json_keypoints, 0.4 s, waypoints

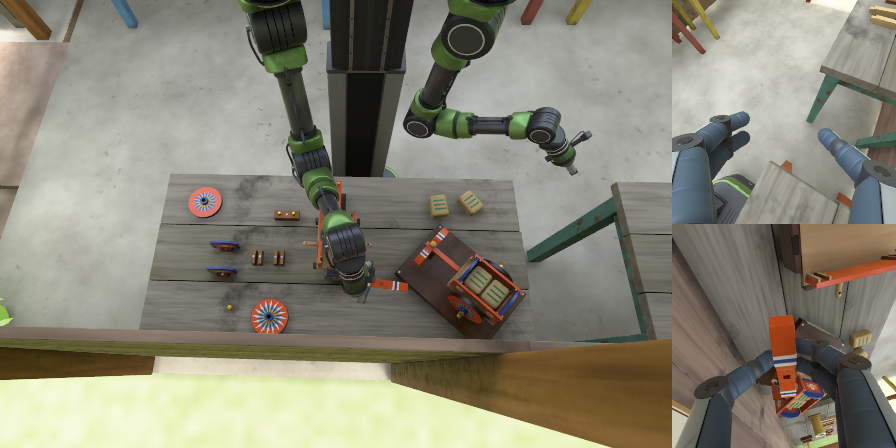R 591 5 263, -12 30 -95, -98 9 16, 17, tips 0 -16 144, 12 17 146, -12 17 146. L 172 624 233, -36 55 -76, 90 41 -12, 73, tips 0 46 145, 12 -45 146, -12 -44 146. Base. Camera 811 -57 1302, -35 -2 -94, -2 100 -2
{"right": {"points": [606.3, -30.6, 377.0, 609.3, 3.5, 260.6, 573.3, 6.8, 266.3], "thumb": [0.0, -16.3, 144.0], "index": [11.5, 17.3, 146.2], "middle": [-11.5, 17.3, 146.2]}, "left": {"points": [214.8, 558.8, 324.4, 214.2, 643.8, 227.7, 130.1, 605.1, 239.2], "thumb": [0.0, 45.8, 145.3], "index": [11.5, -44.5, 146.4], "middle": [-11.5, -44.5, 146.5]}, "base": [0.0, 0.0, 0.000]}

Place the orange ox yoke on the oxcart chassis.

{"right": {"points": [603.1, -31.4, 388.3, 596.6, 2.5, 272.9, 575.5, 4.4, 276.6], "thumb": [0.0, -2.5, 138.3], "index": [11.5, 5.4, 141.6], "middle": [-11.5, 5.2, 141.8]}, "left": {"points": [215.0, 558.8, 324.2, 214.7, 644.0, 227.6, 130.1, 605.1, 239.1], "thumb": [0.0, 45.3, 144.7], "index": [11.5, -44.6, 146.2], "middle": [-11.5, -44.5, 146.3]}, "base": [0.0, 0.1, 0.000]}
